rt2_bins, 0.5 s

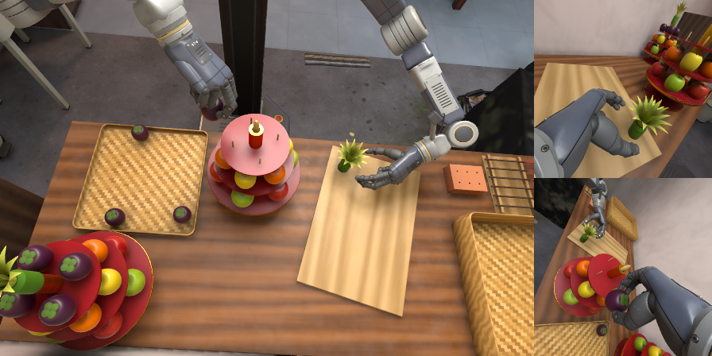R 476 -9 318, 19 -9 -98, 41 91 -1, 37, tips 15 21 124, 24 73 125, 6 72 125, -10 43 55, -22 42 51. L 463 392 73, -26 -75 -61, -95 33 0, 78, tips 15 0 125, 24 -93 125, 6 -93 126, -10 -40 66, -21 -39 60. Base. Camera 820 94 809, -37 3 -93, -6 100 6

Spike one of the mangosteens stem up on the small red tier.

0 133 211 166 128 128 128 196 128 128 128 128 128 128 128 128 128 128 128 128 128 128 128 127 127 127 128 128 128 47 128 128 128 128 128 128 128 128 128 128 128 128 128 128 128 128 128 128
